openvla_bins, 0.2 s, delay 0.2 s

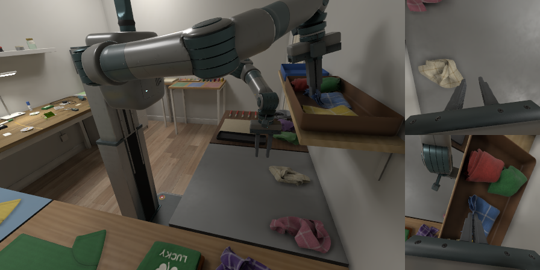R 360 -131 620, 29 86 42, 95 -22 -21, 3. L 282 90 913, 5 89 46, -98 -4 19, 38. Camera 1377, -5 -89 -46

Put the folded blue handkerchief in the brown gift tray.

127 128 128 128 126 131 36 128 128 128 128 128 128 75
